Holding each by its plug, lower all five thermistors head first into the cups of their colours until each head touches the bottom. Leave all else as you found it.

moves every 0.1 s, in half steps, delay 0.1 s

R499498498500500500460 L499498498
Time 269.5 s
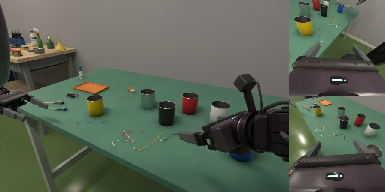C524 R533566347467548581591493541110e551459298 L398581400591538481485486402110e315502352

R493502503500498500460
R484506509497496499460
R469514520495492498500 L497500497
R453526533491488495500
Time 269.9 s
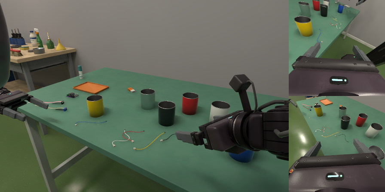C524 R531567349465549580590493543106e551459298 L399581400591538481485486402110e315502352

R439534545489484494460
R430536551489482494460
R429538552489482494460
R430540551486482493500 L499498498
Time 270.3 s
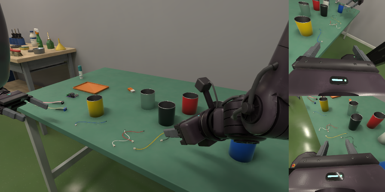C524 R517575360458556571583493555049e551460299 L398581400591538481485486402110e315502352

R430538551486480493500
R431538553486480493500
R431538553486482493500
R430538551486482493500
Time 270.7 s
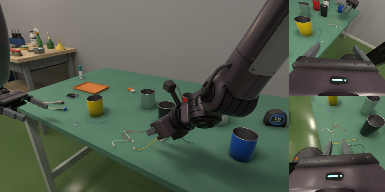C524 R502584372451565558574495567030e553469301 L398581400591538481485486402110e315502352

R435536547487482495500
R440534543489482494500
R453526533491486495500
R470516521494492496500
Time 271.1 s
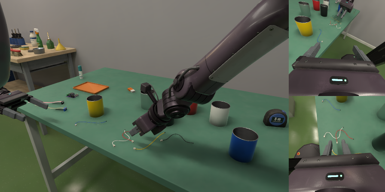C524 R488592383447571546564499577030e553486305 L398581400591538481485486402110e315502352

R484508509
R492500501
hold
hold
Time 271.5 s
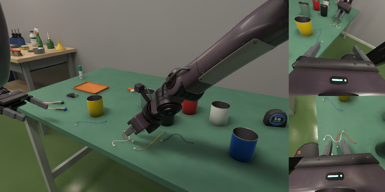C524 R485594386447573543563500578030e552492307 L398581400591538481485486402110e315502352

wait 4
R500500496
hold
hold
hold
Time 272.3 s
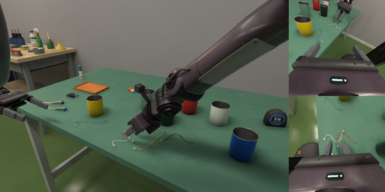C524 R485594385447573543563500578030e552492307 L398581400591538481485486402110e315502352

R499506498500498500500
R499516498
R499530498500498500500
R499538498500498500500
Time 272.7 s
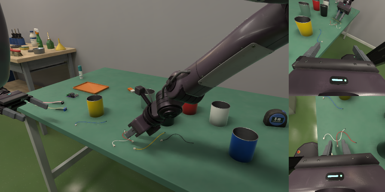C524 R486597385446573542562500579030e551493308 L398581400591538481485486402110e315502352

R500532500500498500500
R500522500
R499510498
hold
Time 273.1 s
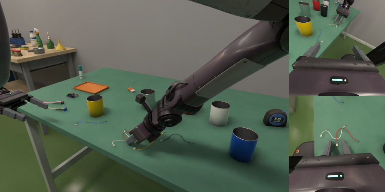C524 R486604386446573542561500579030e550499309 L398581400591538481485486402110e315502352

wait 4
R497496499
hold
R499498498
hold
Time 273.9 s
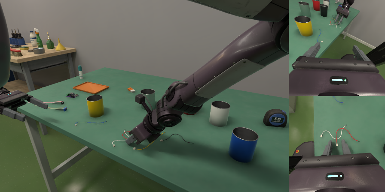C524 R485603386446573542561500579030e550499309 L398581400591538481485486402110e315502352

R499500498500500500470
R499500498
R499500498
hold
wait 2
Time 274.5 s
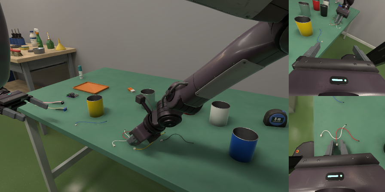C524 R486604386446573542561500579012e550499309 L398581400591538481485486402110e315502352

hold
hold
hold
R499488498500502500500
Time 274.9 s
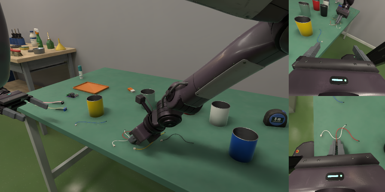C524 R486604386446573542561500579005e550499309 L398581400591538481485486402110e315502352

R500474500500506500500
R503454503499514498500
R504434505499520498500
R507418506500524500500
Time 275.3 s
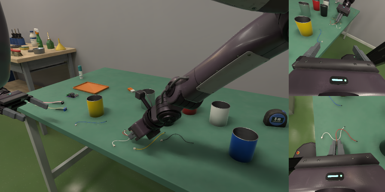C524 R486598386449574544565500576005e551495308 L398581400591538481485486402110e315502352

R508410508500526500500
R512406512500528500500
R516408517499530498500
R525416528499530498500
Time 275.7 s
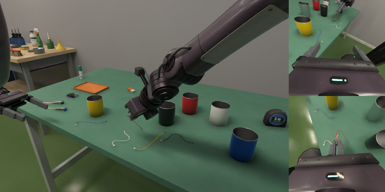C524 R488579388459574553579500561005e553480304 L398581400591538481485486402110e315502352

R534428540500528500500
R549446555500528500500
R561466568501528497500
R567484576501528497500
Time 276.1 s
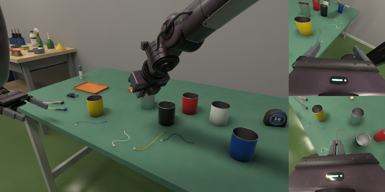C524 R496563397472575561591500542005e553472302 L398581400591538481485486402110e315502352

R570494579499530498500
R572498578499530498500
R572498578499530498500
R568498573499530498500
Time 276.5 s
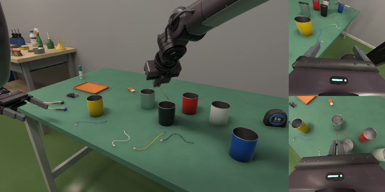C524 R512561415487575565598499521005e553481306 L398581400591538481485486402110e315502352

R560498566501528497500e487550542
R554498555501528497500
R545496546501528497500
R536496535499526498500
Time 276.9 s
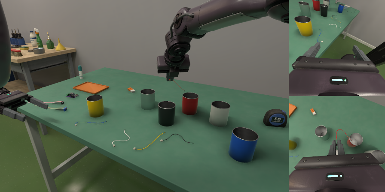C524 R526562431502575566600498499005e551492315 L398581400591538481485486402110e315502352

R527498528499522498500
R519498518500516500500
R511496511502510499500
hold
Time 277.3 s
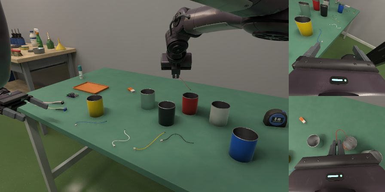C524 R533562438514576564598497482005e548497321 L398581401591538481485486402110e315502352

R501498497500502500500
hold
hold
hold
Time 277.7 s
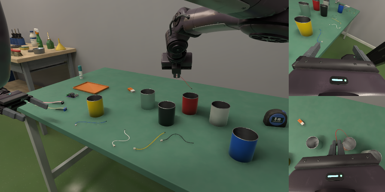C524 R534561438515576564598497480005e548498321 L398581400591538481485486402110e315502352

hold
hold
hold
hold
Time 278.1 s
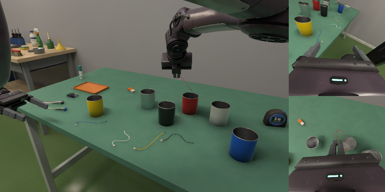C524 R534561438515576564598497480005e548498321 L398581400591538481485486402110e315502352

hold
hold
hold
hold
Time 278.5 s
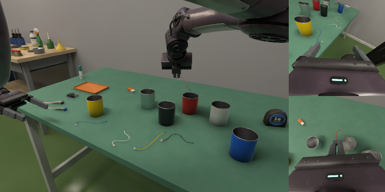C524 R534561438515576564598497480005e548498321 L398581400591538481485486402110e315502352

R498502496
R500508496
R504518494
R506526493
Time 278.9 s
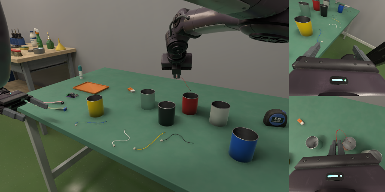C524 R534562438515576564598497480005e548498321 L398581400591538481485486402110e315502352

R510532487
R513532479498500501500
R518530471496500500500
R525526466494500500500
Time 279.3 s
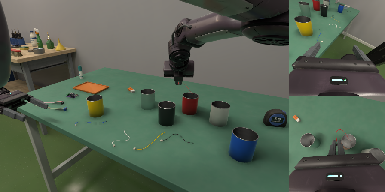C524 R536570435515576563598498480005e548499320 L398581400591538481485486402110e315502352

R526526463490500502500
R526522465490500502500
R525520481490500502500
R520518500490500502500
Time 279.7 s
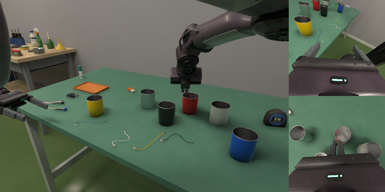C524 R542576428514580558598497480005e549496317 L398581400591538481485486402110e315502352

R514514522490502502500
R510510535490502502500
R510508539490500502500
R511508537490500502500
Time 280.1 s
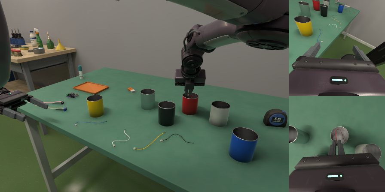C524 R546580432513585552598498479005e546501323 L398581400591538481485486402110e315502352

R510508524492500501500
R508508514
R506506504498500501500
R505502496
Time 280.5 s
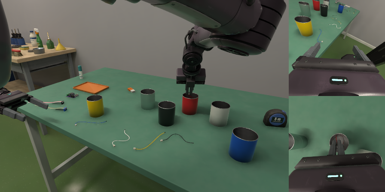C524 R549582439511588546598498480005e541505332 L398581401591538481485486402110e315502352

hold
hold
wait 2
R499498498500500500510
R499496498500500500509
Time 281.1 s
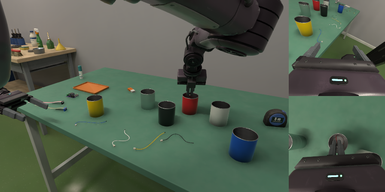C524 R550583439511588546598498480005e541505332 L398581400591538481485486402110e315502352

hold
hold
hold
hold
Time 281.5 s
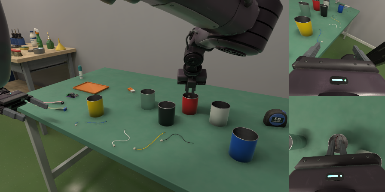C524 R550583439511588546598498480014e541505333 L398581400591538481485486402110e315502352

hold
hold
hold
hold
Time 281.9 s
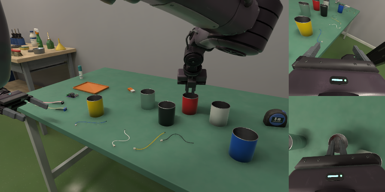C524 R550583439511588546598498480014e541505333 L398581400591538481485486402110e315502352

hold
hold
hold
hold
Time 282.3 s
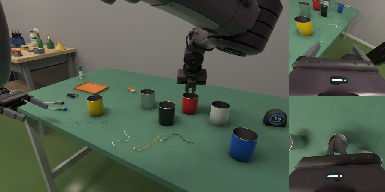C524 R550583439511588546598498480014e541505333 L398581400591538481485486402110e315502352

R497496497
hold
R498498496
R498498496
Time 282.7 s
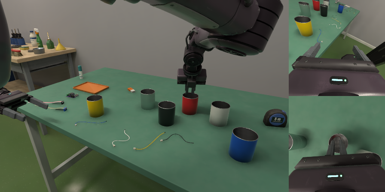C524 R549582439511588546598498480014e541505333 L398581400591538481485486402110e315502352

hold
R498496496
R496488491
R496476484502500499500
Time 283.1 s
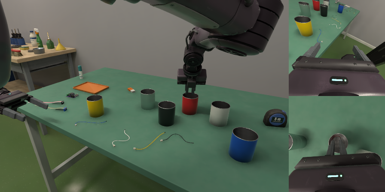C524 R550582439511588546598498480014e541505332 L398581400591538481485486402110e315502352

R494462470
R491454458
R491464458
R492478466
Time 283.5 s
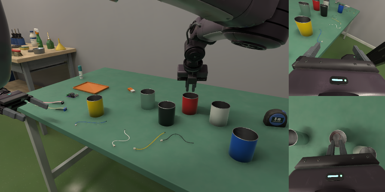C524 R548575433511588547598498480014e545500326 L398581400591538481485486402110e315502352

R494490481
hold
hold
hold
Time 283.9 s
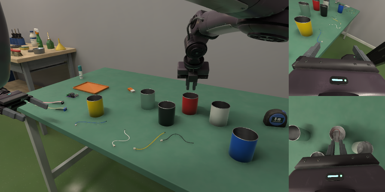C524 R547573429511588547598498480014e547498322 L398581400591538481485486402110e315502352

R487498490500498500516
R474498480500494500500
R454498467500486500500
R435496458500482500500
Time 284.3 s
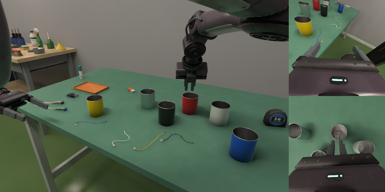C524 R545573427510588547598498482014e548497321 L398581400591538481485486402110e315502352

R419500452498478501500
R412504446498476501500
R412510446500476500500
R414516445500474500500
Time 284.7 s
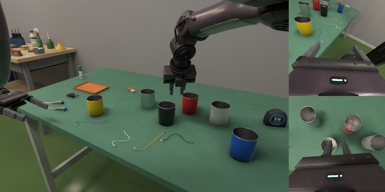C524 R528573417502588547600498498030e550493315 L398581400591538481485486402110e315502352

R416524446498474501500
R416530446498476501500
R415532447499476503500
R414534445499474503500
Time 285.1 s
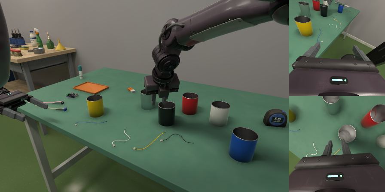C524 R509578406494589546598498517030e551492312 L398581400591538481485486402110e315502352

R416532446500474500500
R416532446500476500500
R416532446498476501500
R418532446498476501500
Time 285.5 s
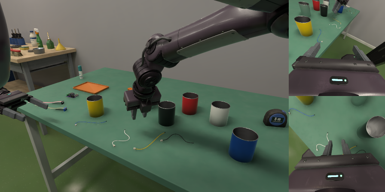C524 R490586394484589543593499536030e550496312 L398581400591538481485486402110e315502352

R424530449500476500500
R433526455500480500500
R449518467499486503500
R470510480499490503500
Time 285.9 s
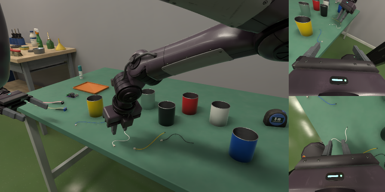C524 R474593383477589539586499552030e548503313 L398581400591538481485486402110e315502352

R489506489
R496502495
hold
hold
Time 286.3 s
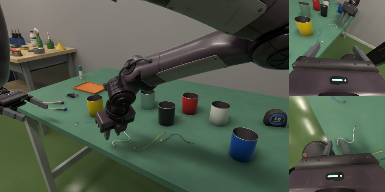C524 R469595381474589538583500555030e547505313 L398581400591538481485486402110e315502352

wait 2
R502498499
R504500498
R502500499
hold
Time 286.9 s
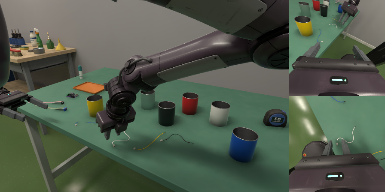C524 R470595381475589538583500555030e547505313 L398581400591538481485486402110e315502352

R499498498
hold
R499502498
R499512498
R498524496
R498534496502498499500
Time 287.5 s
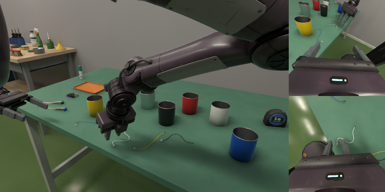C524 R470596381474589538583500555030e547506313 L398581400591538481485486402110e315502352

R501536497
R501528497
R499516498
hold
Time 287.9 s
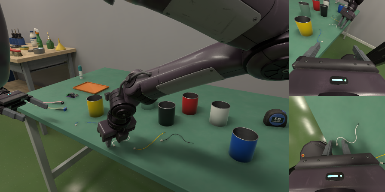C524 R470603381474589538583500556030e545509313 L398581400591538481485486402110e315502352

hold
hold
R501498497500500500470
hold
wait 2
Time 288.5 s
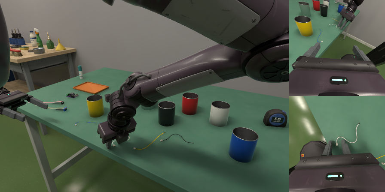C524 R470604381474589538583500556030e545510313 L398581400591538481485486402110e315502352

hold
hold
hold
hold
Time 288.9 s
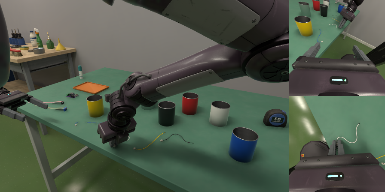C524 R470604381474589538583500556005e545510313 L398581400591538481485486402110e315502352

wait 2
R502488499500502500500
R504476500500506500500
R510456502502510499500
R515436505502514499500
